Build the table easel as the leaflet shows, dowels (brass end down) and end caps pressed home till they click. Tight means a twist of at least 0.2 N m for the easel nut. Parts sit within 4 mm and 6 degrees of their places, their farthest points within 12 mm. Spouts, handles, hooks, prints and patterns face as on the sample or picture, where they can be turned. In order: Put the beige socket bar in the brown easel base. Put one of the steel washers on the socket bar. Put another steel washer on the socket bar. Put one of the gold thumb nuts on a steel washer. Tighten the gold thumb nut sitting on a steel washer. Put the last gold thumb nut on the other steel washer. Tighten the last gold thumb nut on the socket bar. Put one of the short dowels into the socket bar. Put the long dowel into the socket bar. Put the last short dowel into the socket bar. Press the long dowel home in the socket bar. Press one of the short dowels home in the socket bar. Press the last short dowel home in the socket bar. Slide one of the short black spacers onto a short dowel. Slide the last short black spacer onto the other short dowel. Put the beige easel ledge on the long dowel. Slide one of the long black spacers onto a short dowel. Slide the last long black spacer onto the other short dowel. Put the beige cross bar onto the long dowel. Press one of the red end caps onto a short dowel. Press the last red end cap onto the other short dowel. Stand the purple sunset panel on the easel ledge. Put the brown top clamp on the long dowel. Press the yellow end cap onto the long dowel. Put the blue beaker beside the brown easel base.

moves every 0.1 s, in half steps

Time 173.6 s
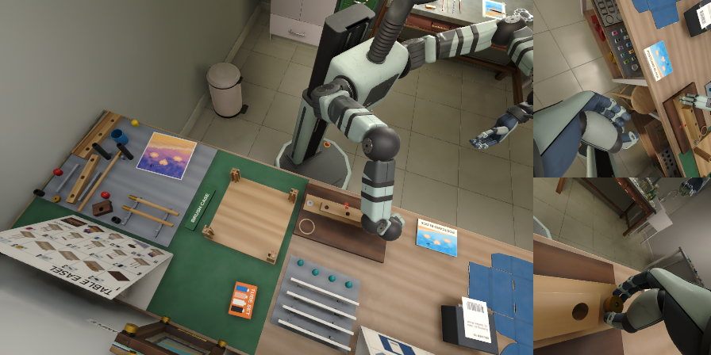C566 R621729306500600500587500549024t511519605i519556606m505555605r492534552e582640335 L691680366407529475465409524019t512477605i518445605m503445605r490444602e717640454

R498500505500390500500t501502500i501497500m500500501r500500504
R496500505499392502500i500497500m500499500e491600467
R493498501499396502500t502509499i500494499m500495499r500500502
R493496501500414500500t501512497i499494498m500495498r500500498
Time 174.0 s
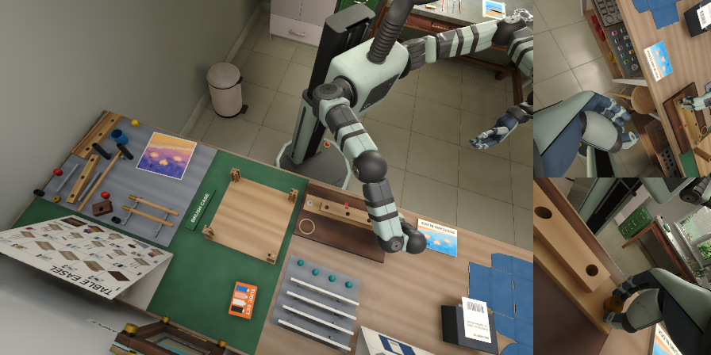C566 R621730306500600499518501598024t512519605i520555606m505557605r492534555e581659329 L691680366408529475465409524019t512477605i518445605m503445605r490444602e717640454

R495496502500438500500t501514497i499494498m500495498
R500496504500482500500t500511497
R500496504499528502500t500511497i499494498m500495498r500500498
R500496504499570502500m500496499r500500498
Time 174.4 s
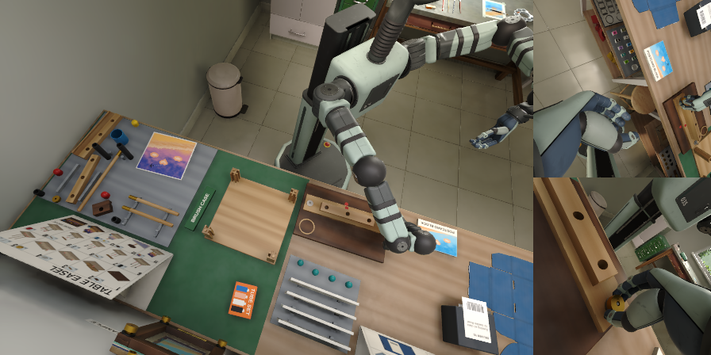C566 R620730306500600499501501600020t513522604i520554605m505555604r492534553e582662329 L691680366407529475465409524019t512477605i518445605m504445605r490444602e717640454

R502498505500594500500r500500498e488440508
R502496505501606498500t500507498i500496499m500497499r500500498
R503496503500608500500r500500498
R502496501498610499500t501509498r500500498
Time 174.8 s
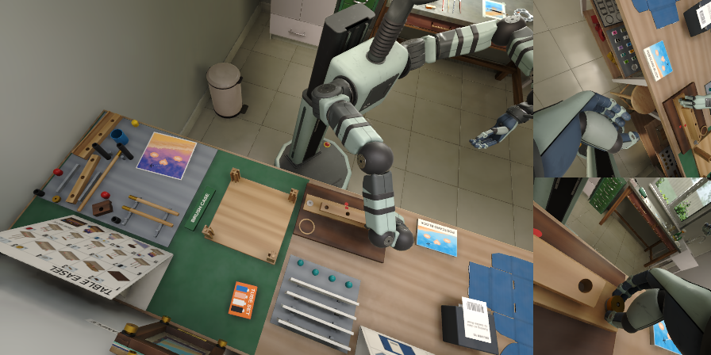C566 R620730306499600501567500574020t512521604i520553605m506554604r492534550e582646333 L691680366407529475465409524019t512477605i518445605m503445605r490444602e717640454

R500496500498606499500t501508499i499498500
R498496499498588499500t500503500i500499500m500499500r500501500
R498498499498564499500t500499500i499500500m499500500r500500501
R500498500498536499500i500500499m500501500
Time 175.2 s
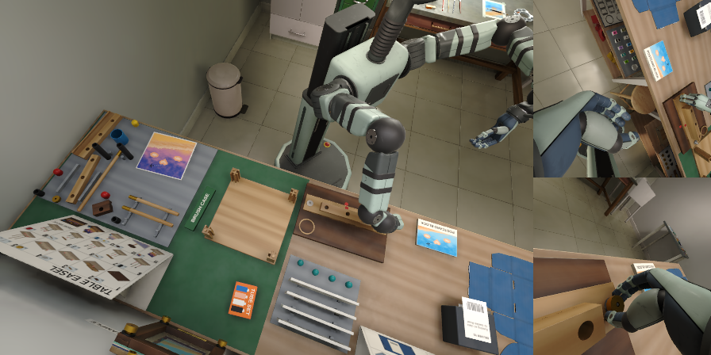C566 R620729306500600500598500519021t512521604i520554605m506556605r492535550e583632340 L691680366407529475465409524019t512477605i518445605m503445605r490444602e717640454

Rt500499500i500501500
Rt500499500m500501500
Rt500497500i500503500m500503500
Rt500496500i500505500m500504500
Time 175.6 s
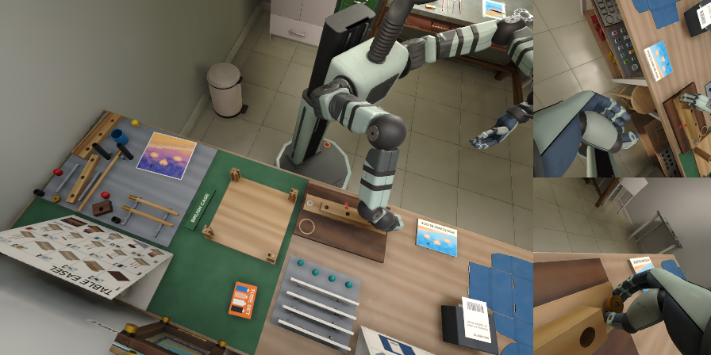C566 R620729306500600500599500513025t511519604i520556605m505557605r492534550e583631341 L691680366407529475465409524019t512477605i518445605m503445605r490444602e717640454

hold
Rt501499500i500504500m500503500r500500502
Rr500500503
Ri500502500r500500504
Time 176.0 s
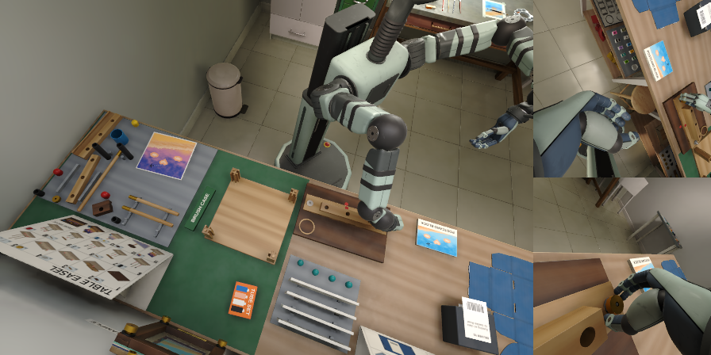C566 R620729306500600500599500513032t512516604i520561605m506561605r492534552e583631341 L691680366407529475465409524019t512477605i518445605m503445605r490444602e717640454

Rm500501500r500500503
Rr500500502
hold
R497498501r500500501
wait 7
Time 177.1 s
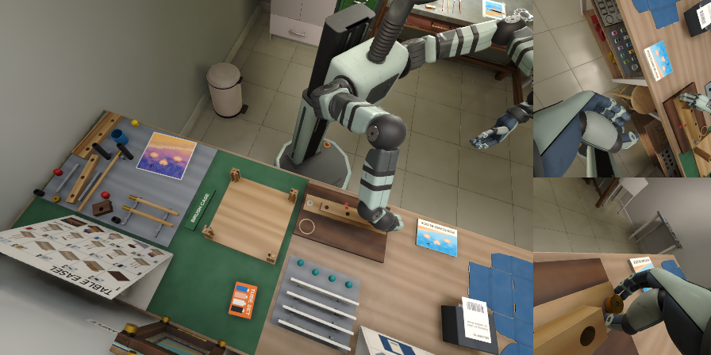C566 R620729306500600500599500513033t512517604i520562605m506562605r492534555e583631341 L691680366407529475465409524019t512477605i518445605m503445605r490444602e717640454

R499500502500490500500
R499500502500474500500
R499500502501446498500
R499500502501424498500
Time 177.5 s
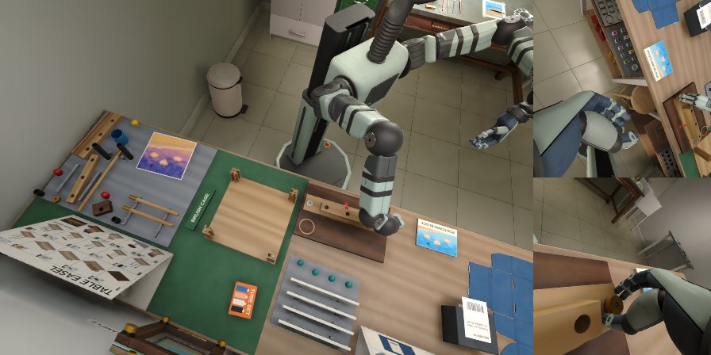C566 R621729306500600500592500540033t512517604i520562605m506562605r492534555e582635338 L691680366407529475465409524019t512477605i518445605m503445605r490444602e717640454

R497500501500414500500
R499498502500412500500
R498498504500412500500
R496500505500412500500t500502500i500498500m500499500e483584470
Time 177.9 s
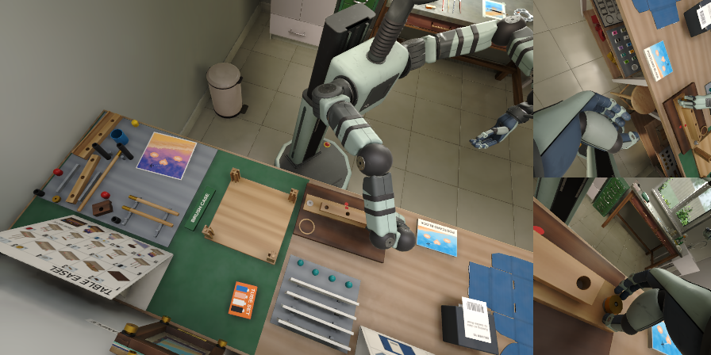C566 R621729306500600500556500583033t512517604i520562605m506562605r492534555e581650331 L691680366407529475465409524019t512477605i518445605m503445605r490444602e717640454

R495500502500412500500t500505500i500495500m500495500
R495496502500416500500m500492500
R495498502499428502500t500504500i500495500m500496500
R498498505499450502500t500504500i500495500m500496500
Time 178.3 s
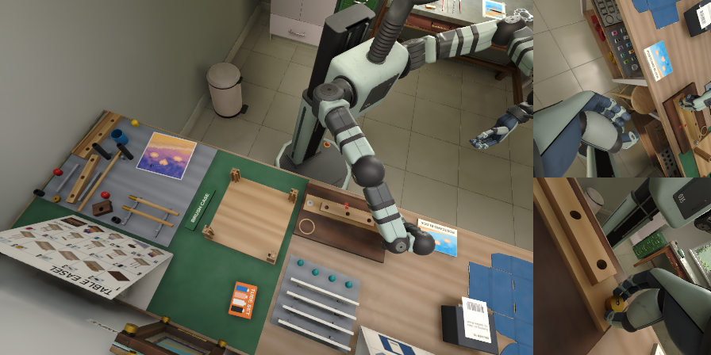C566 R620729306500600500495500600023t512521604i520557605m505557605r492534555e582663329 L691680366407529475465409524019t512477605i518445605m503445605r490444602e717640454

R498498505499492502500t500504500i499500500m500501500
R498498504500536500500t500502500i499499500m500499500
R499500502500574500500t500507498i499498499m500497499r500500499
R500500504500594500500t501511497i499494498m500494498r500500497e490438508
